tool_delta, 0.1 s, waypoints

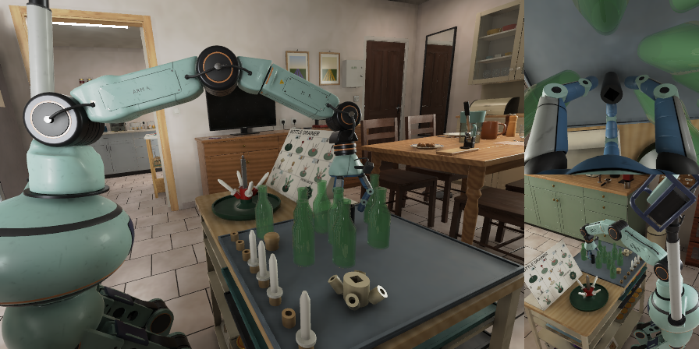R 227 271 669, 3 99 -15, -98 6 21, 45, tips 0 -31 147, 26 15 146, -27 15 147. Base. Camera 344, -1 23 97, 100 6 0

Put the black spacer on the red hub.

R500500500501500500501t500500500i500501501m500500500 B500500500
